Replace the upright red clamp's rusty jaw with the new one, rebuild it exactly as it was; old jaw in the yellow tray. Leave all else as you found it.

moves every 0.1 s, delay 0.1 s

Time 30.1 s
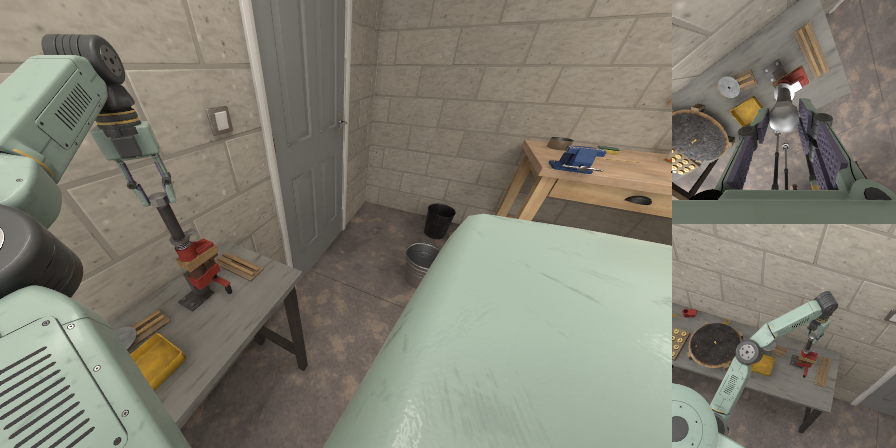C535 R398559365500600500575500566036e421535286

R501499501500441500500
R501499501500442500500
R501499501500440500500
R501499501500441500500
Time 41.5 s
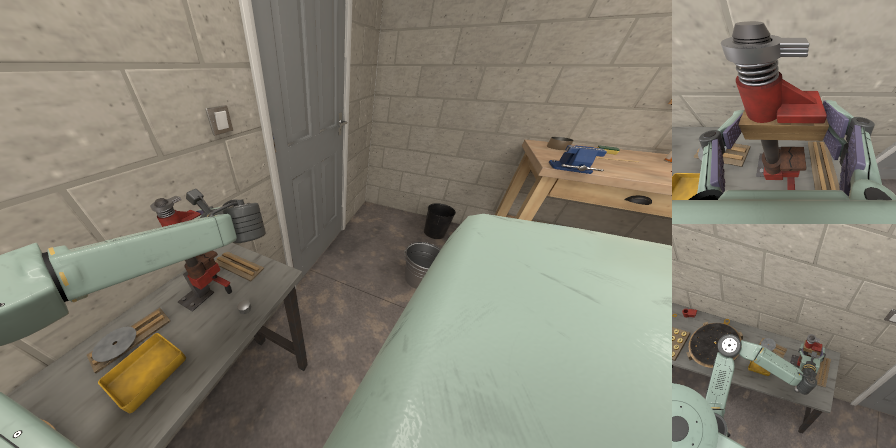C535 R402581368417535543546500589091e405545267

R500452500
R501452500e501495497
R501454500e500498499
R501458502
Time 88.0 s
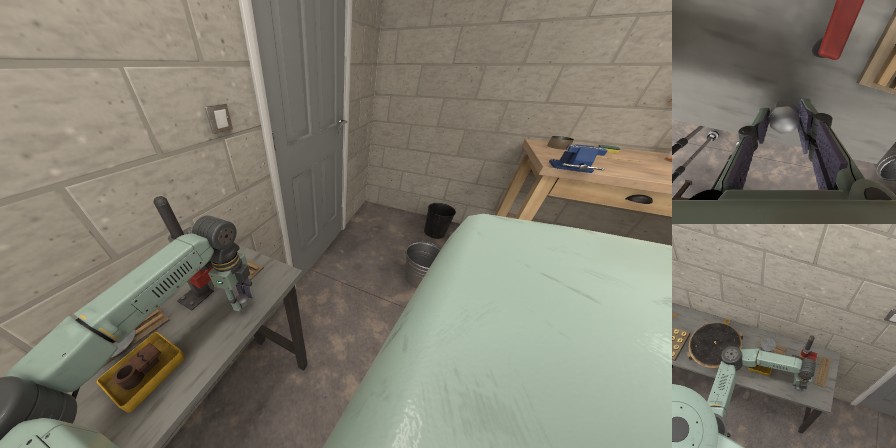C535 R429634354500600500522500598036e398582270

R494445501500488500500e502457500
R491445502500482500500e505452499
R489444503500478500500e507454499
R488443503500477500500
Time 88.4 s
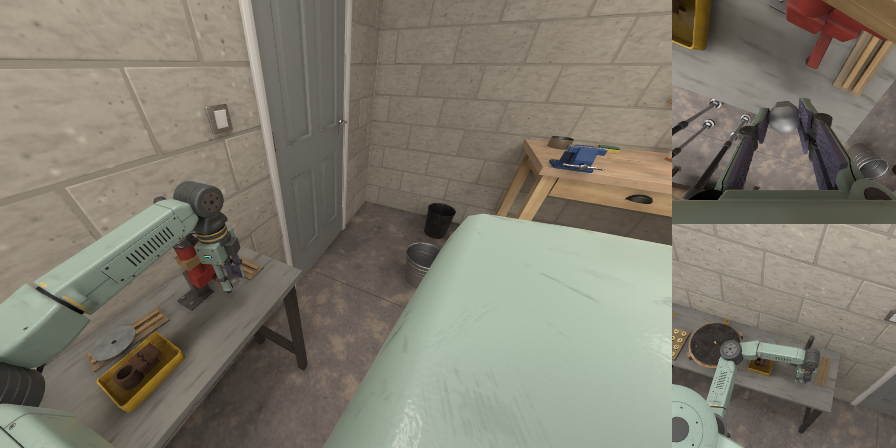C535 R427614354500600500506500600036e399568270

R488445502500477500500
R489446502500477500500
R489445503500477500500
R489444503500477501500
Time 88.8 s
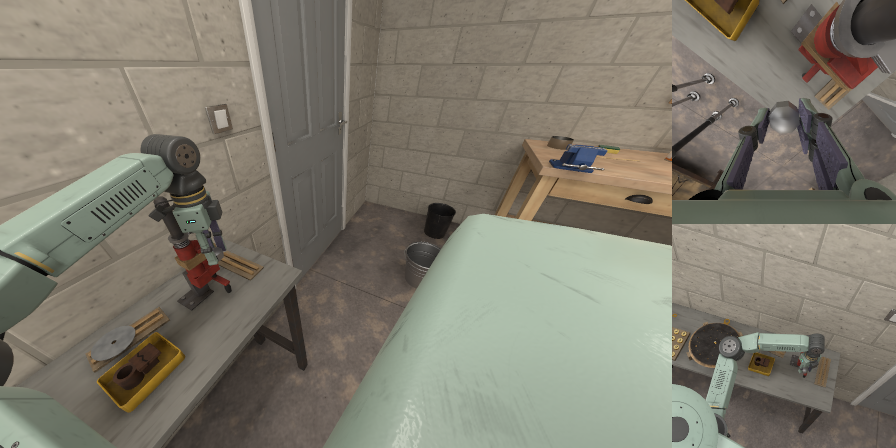C535 R421588356500600500469500595036e405550271

R488445503500477501500
R487446503500477500500
R482450505500476500500
R473456509500474501500
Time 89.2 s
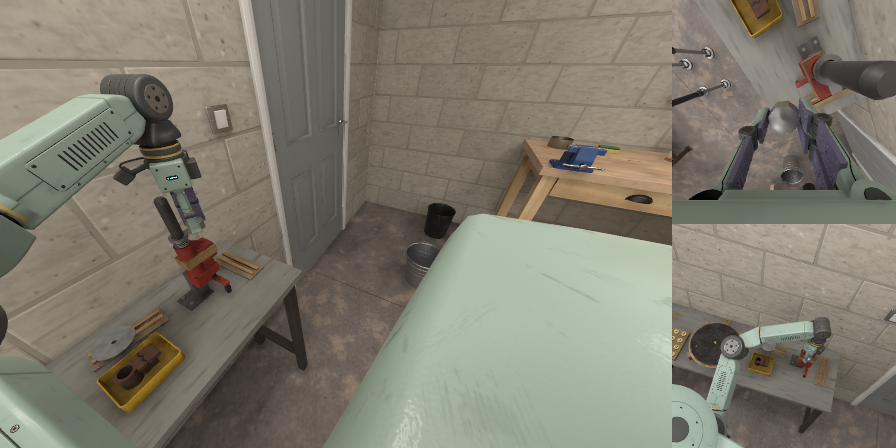C535 R416565357501600500440500580036e412538275

R467469513500475501500
R463482515500477501500
R467493513500482501500
R476498510500488501500
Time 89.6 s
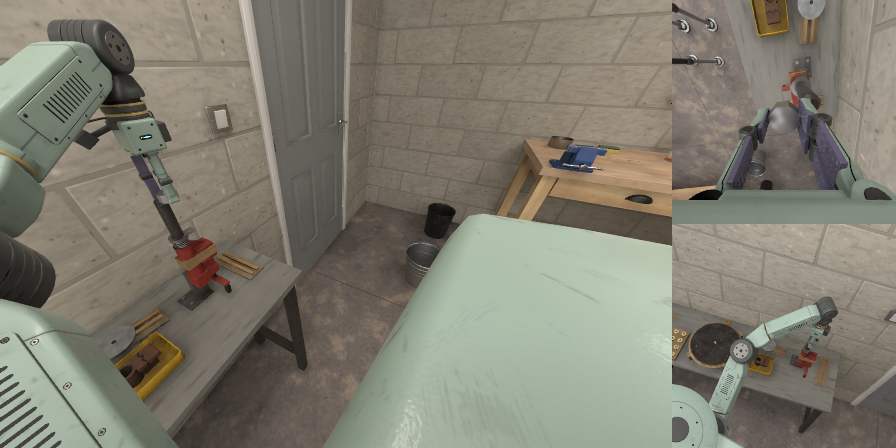C535 R403554362501600500416501555036e421534285

R487501506500495501500e510498510
Re504498502
hold
R499500500
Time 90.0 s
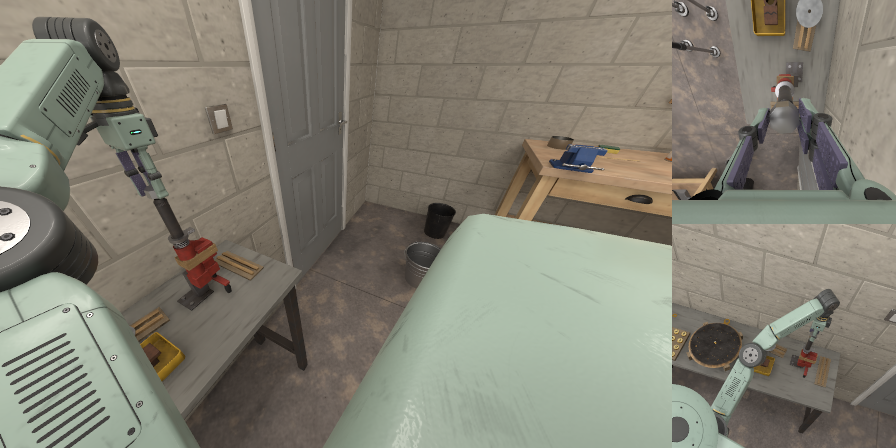C535 R398554364500600500413500548036e424533288

hold
hold
hold
R501504500
R501508500
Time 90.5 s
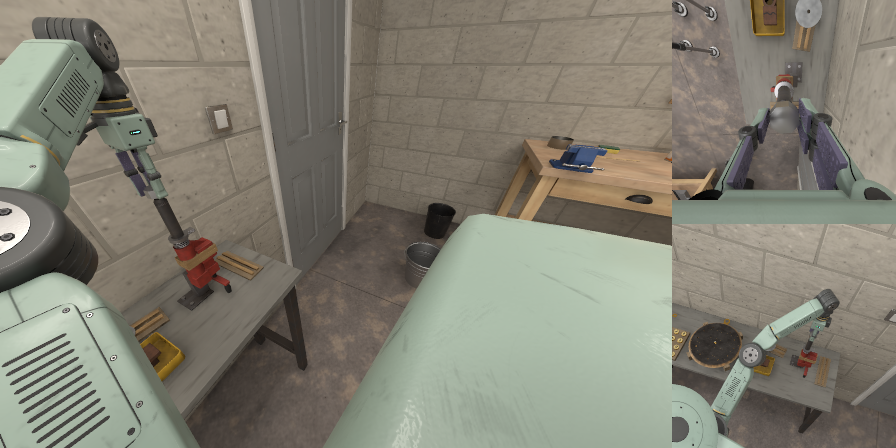C535 R398554364500600500413500549036e424534288

R500510500500499500500
R500510500500503500500
R500506500500522500500
R500502499500543499500
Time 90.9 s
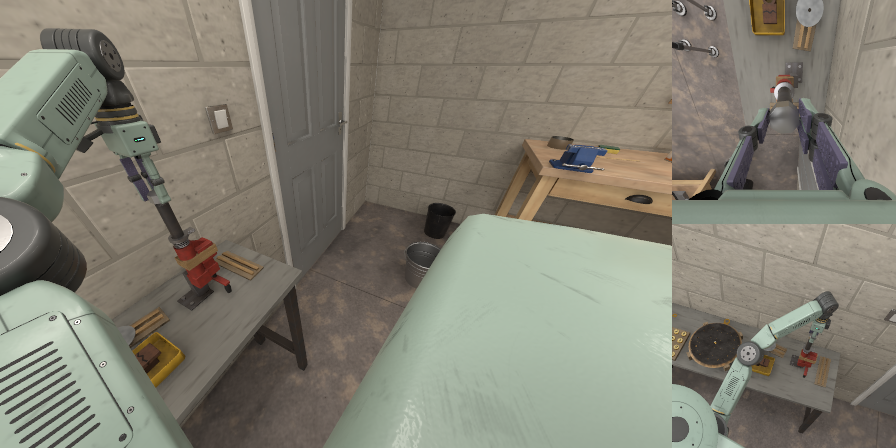C535 R398558364499600500415499552036e421535286

R500502500500555499500
R501502500500558499500
R501502500500558500500
R501502500500557500500
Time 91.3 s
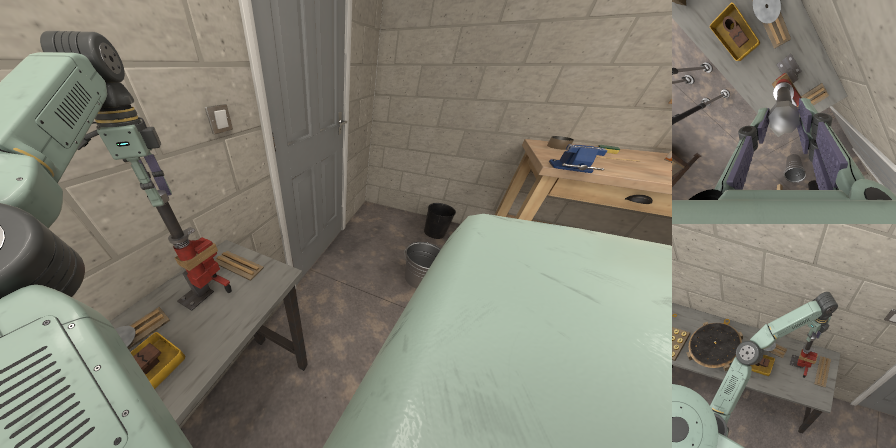C535 R398558364500600500464500593036e420536286

R501502500500557500500
R501502500499557500500
R501502500499557500500
R501502500499558499500
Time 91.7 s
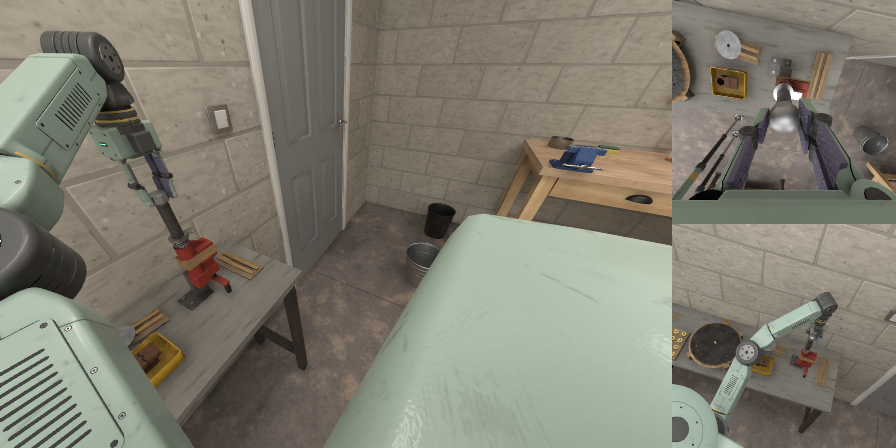C535 R398558364499600500552500586036e420537286

R501502500499557499500
R501502500500559500500
R501502500500557500500e499499498
R501502500499558500500
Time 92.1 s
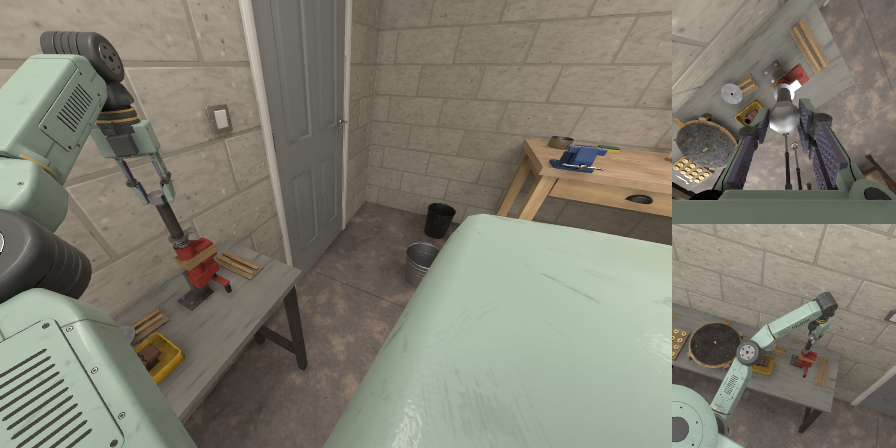C535 R398558364500600500595500532036e420538287

R501502500499557500500
R501502500499557500500
R501502500500559500500e499499499
R501502500499557500500
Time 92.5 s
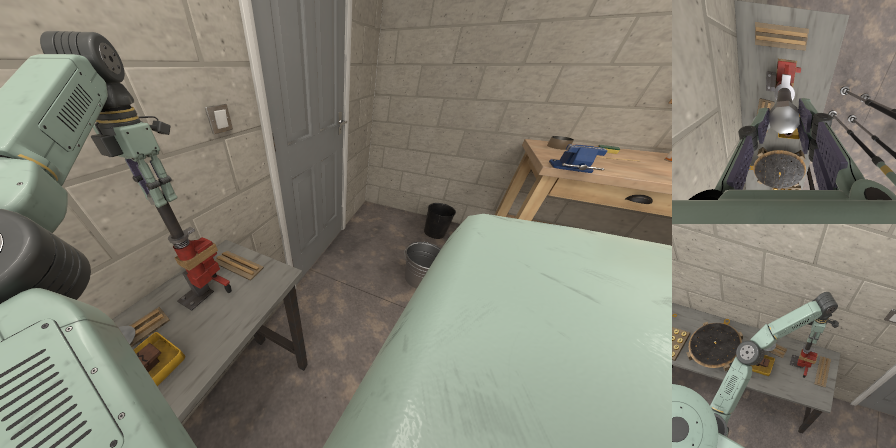C535 R398558364500600500583501444036e420537287

R501502499499558500500
R501502499499558500500
R501502499499558499500e500499499
R501502499499558499500
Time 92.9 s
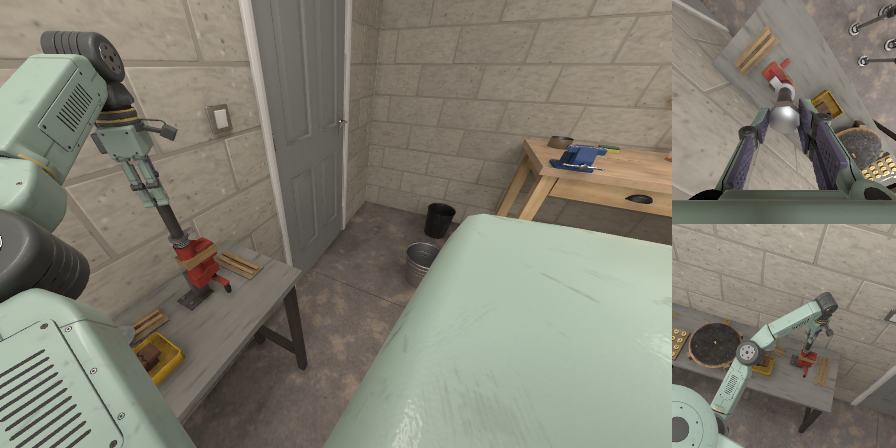C535 R398558364499600501527501404036e420538287

R501502499499557500500
R501502499499558500500
R501502499499558500500
R501502499499554500510e500499500
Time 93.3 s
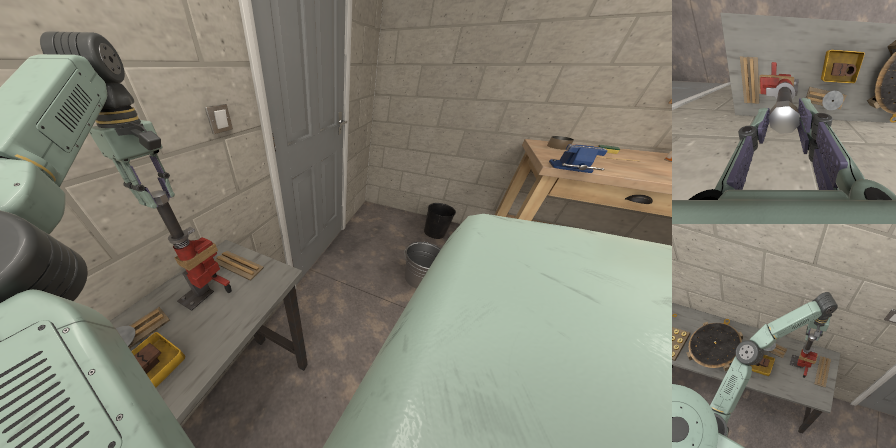C535 R398558364500600501440501420036e419538286

R501502499499534500500
R500502500499510500500
R500500500499479500500
R500500500500456500500
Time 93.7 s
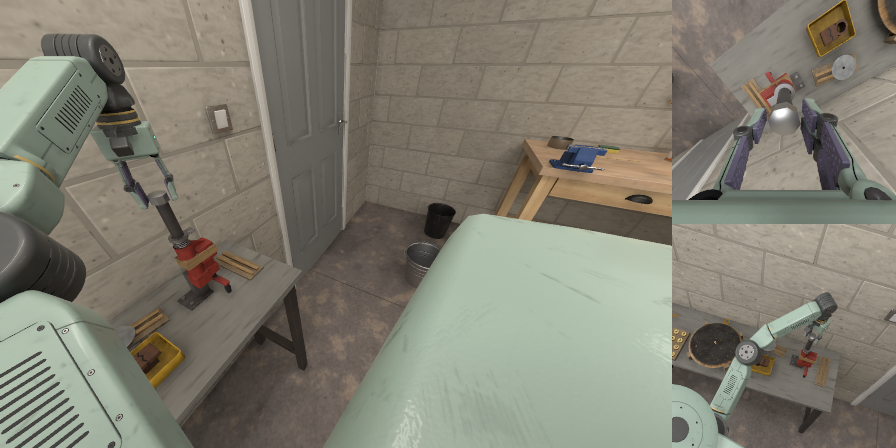C535 R398559364500600500416500446046e420538286

R500499500500445500500
R500500500500444500500
R501500500500444500500
R500500500500442500500
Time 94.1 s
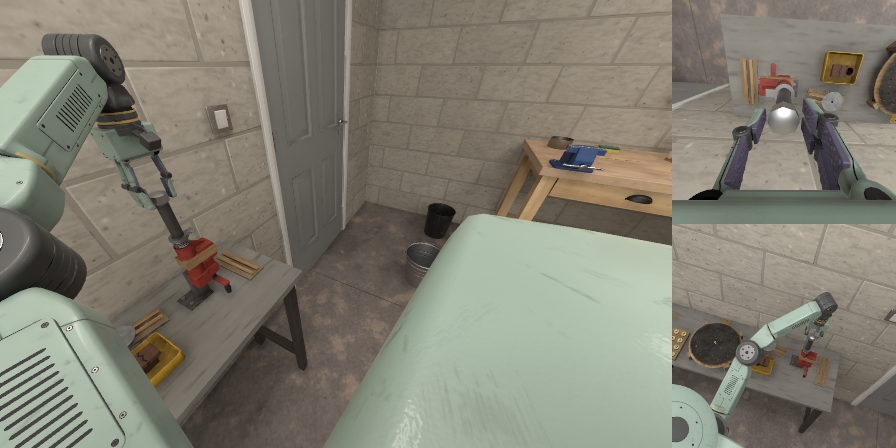C535 R398558364500600500467500406046e420537286

R499500500500443500500
R500500500500442500500
R500500500500442500500
R500500500500443500500
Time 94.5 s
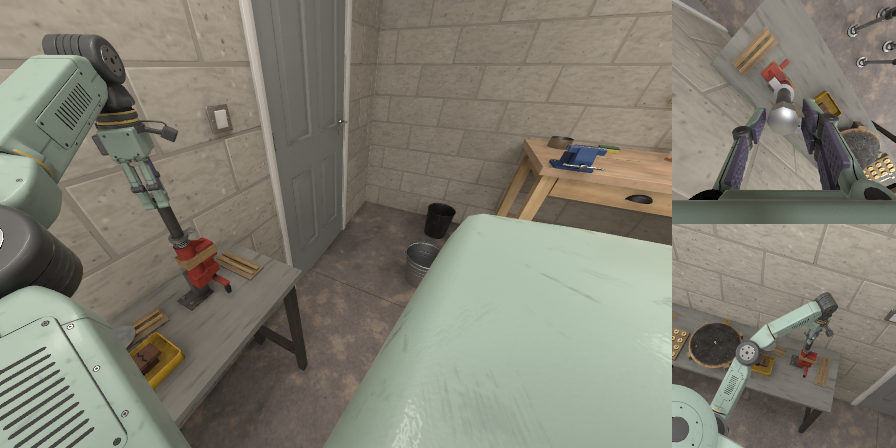C535 R398558364500600500555500417046e420535285

R500500500500443500500
R500500500500442500500
R500500500500442500500
R500500500500443500500
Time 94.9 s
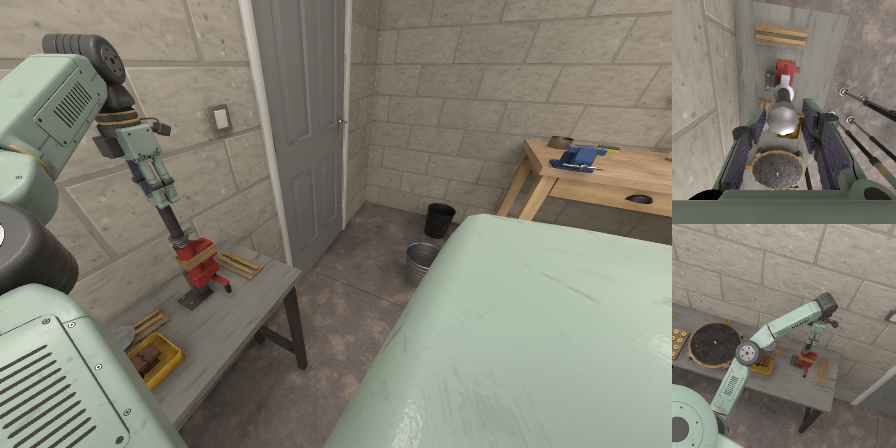C535 R398558364500600500599500484046e421534285

R500500500500443500500
R500500500500443500500
R500500500500444500500e504493498
R500500500500444500500
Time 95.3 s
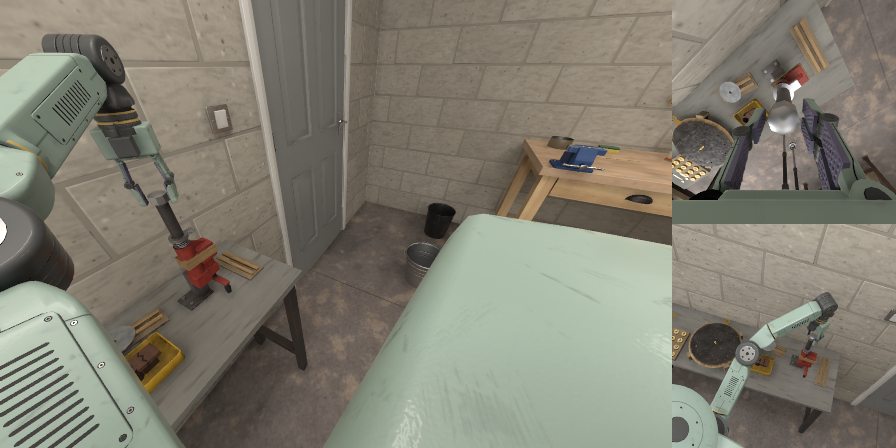C535 R398559364500600500579500561046e422532285

R500499500500443500500
R500500500500442500500e500500500
R500500500500442500500
R500501500500442500500
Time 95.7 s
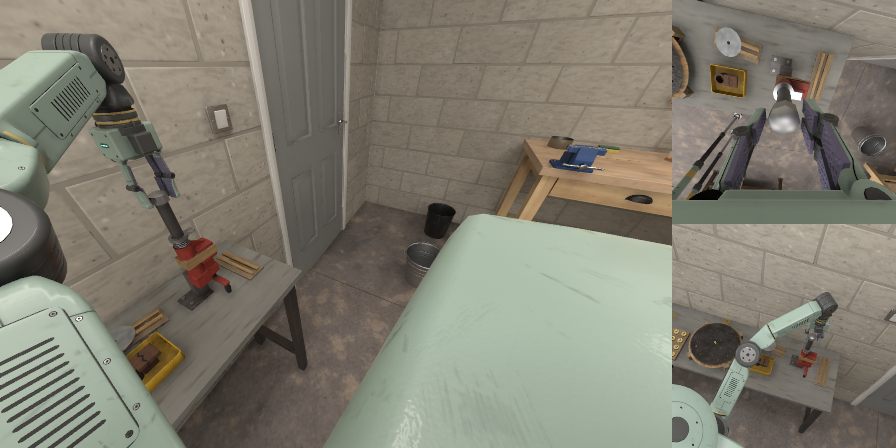C535 R398558364500600500521500598046e423531284

R500500500500442500500e500500500
R501500500500443500500
R500500500500443500500e499502501
R500500500500443500500
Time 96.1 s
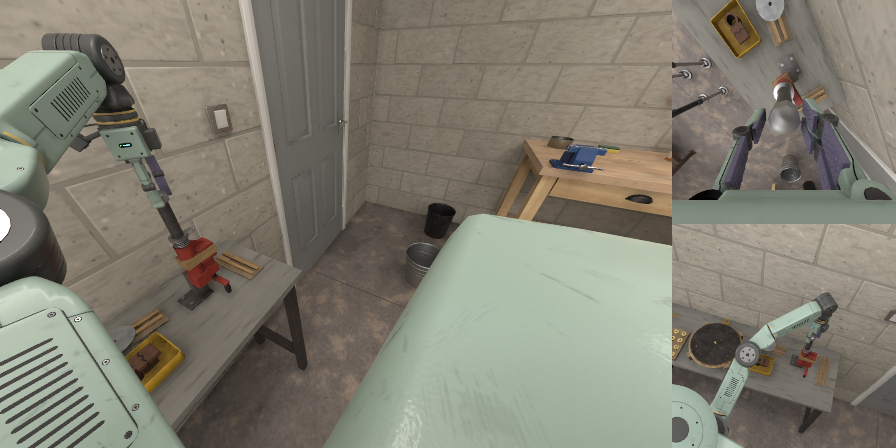C535 R398558364500600500442500582046e423531284

R500500500500442500500e499501501
R500500500500446500500
R500500500500466500500
hold
